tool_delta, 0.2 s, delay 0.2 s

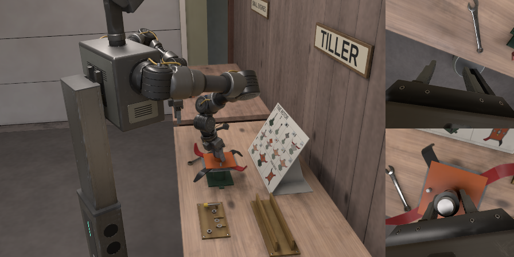R 89 862 1547, 31 93 21, 57 0 -82, 47. L -110 787 1840, 0 100 0, 22 0 -98, 64. Base. Camera 1808, -2 42 91, 100 4 0

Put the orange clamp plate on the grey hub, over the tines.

R499500501500500500491 L500500500 B500500500
